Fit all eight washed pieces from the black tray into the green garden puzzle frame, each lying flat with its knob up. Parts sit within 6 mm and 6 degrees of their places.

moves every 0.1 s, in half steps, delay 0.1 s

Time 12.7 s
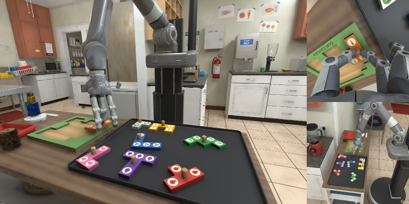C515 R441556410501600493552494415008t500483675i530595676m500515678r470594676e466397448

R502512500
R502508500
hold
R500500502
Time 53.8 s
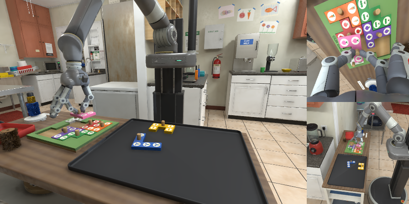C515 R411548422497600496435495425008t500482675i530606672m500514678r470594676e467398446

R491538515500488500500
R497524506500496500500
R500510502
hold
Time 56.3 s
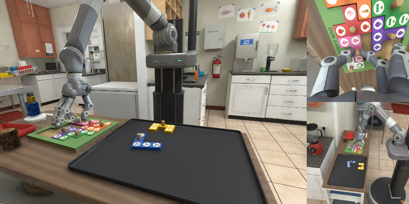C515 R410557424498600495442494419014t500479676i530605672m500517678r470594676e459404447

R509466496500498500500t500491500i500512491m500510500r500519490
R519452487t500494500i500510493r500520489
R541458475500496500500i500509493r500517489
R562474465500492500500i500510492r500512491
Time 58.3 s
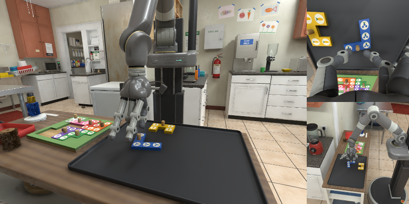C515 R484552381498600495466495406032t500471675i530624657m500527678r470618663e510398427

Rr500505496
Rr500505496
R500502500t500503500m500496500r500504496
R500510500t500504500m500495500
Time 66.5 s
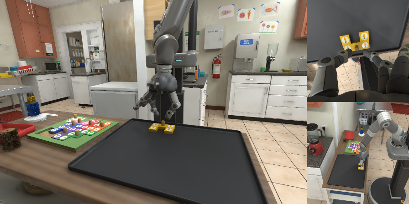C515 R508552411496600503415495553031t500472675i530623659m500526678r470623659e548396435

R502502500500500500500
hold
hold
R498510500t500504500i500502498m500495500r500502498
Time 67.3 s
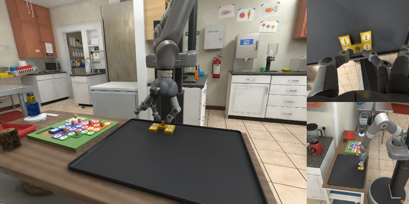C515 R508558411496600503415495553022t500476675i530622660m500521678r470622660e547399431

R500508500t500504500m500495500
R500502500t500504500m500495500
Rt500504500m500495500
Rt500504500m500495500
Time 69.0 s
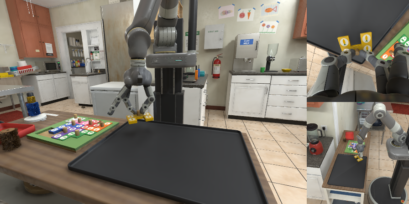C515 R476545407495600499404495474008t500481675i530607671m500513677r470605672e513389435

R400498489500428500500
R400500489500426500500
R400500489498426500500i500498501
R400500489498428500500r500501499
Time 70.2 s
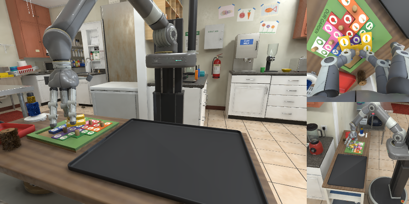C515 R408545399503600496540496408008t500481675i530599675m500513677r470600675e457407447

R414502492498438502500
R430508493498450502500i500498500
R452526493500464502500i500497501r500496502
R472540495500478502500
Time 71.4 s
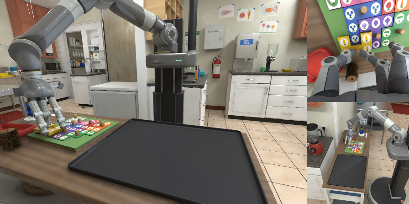C515 R388554396504600497580495441008t500481675i530596676m500513677r470596676e444423449

R502502498502496498500
R500504500
R500506500
R500508500
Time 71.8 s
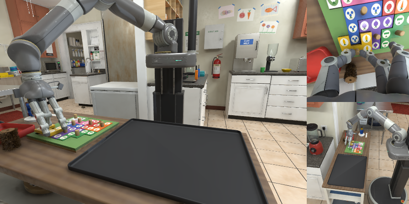C515 R389555396505600498581495442008t500481675i530596676m500513677r470596676e444425448

R500510500
R500512500
R500510500
R500508500
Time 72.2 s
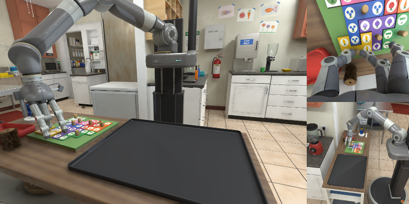C515 R389557396505600498581495442008t500481675i530596676m500513677r470596676e444426448

hold
R502502500
hold
hold
R500500500t500513495i500499500m500480491r500499500
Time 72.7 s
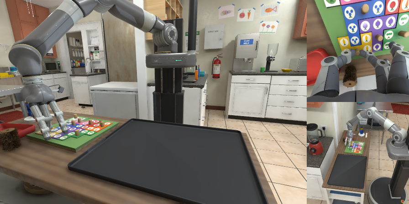C515 R389558396505600498581495442008t500481675i530596676m500513677r470596676e444427447

R500502500t500505498m500493497
Rt500499500i500501500m500501500r500501500
R500498500t500498500i500501500m500502500r500501500
R500494500t500497500m500503500
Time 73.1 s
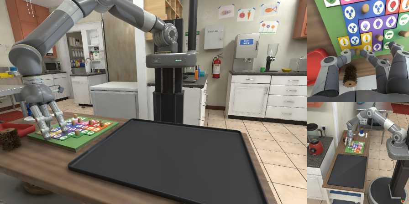C515 R389558396505600498581495442012t500480675i530596676m500515678r470596676e444427447

R502486500t500496500m500503500
R505466505t500487500i500514492m500514500r500514492
R510444510t500483500i500519489m500519500r500521487
R521422520t500487501i500522486m500516500r500520487
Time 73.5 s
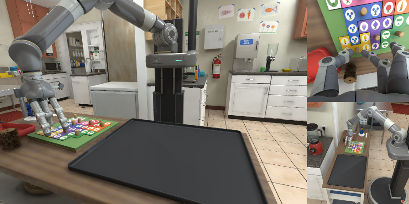C515 R390551397505600498581495442034t500470675i530607670m500527678r470607670e445421449

R533412531i500516489r500515489
R540418536i500510492r500510492
R540434536i500506495e538432524
R528458526r500504497
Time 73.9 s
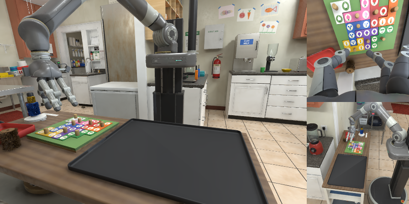C515 R398533404504600498581495442049t500463676i530622660m500536678r470623659e454403456

R516480513i500504496
R505494505i500502498
hold
Ri500503497
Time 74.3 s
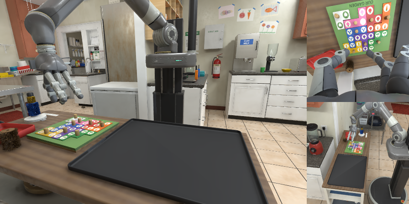C515 R400530406505600498581495442049t500463676i530622659m500536678r470625657e455400457

hold
hold
hold
hold
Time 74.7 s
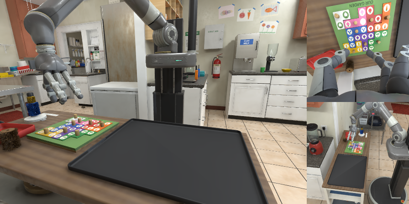C515 R400531406505600498581495442049t500463676i530623659m500536678r470625657e455400457

hold
hold
hold
hold
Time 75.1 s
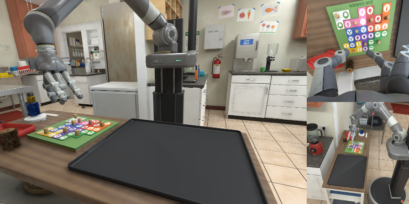C515 R400531406505600498581495442049t500463676i530623659m500536678r470625657e455400457

done
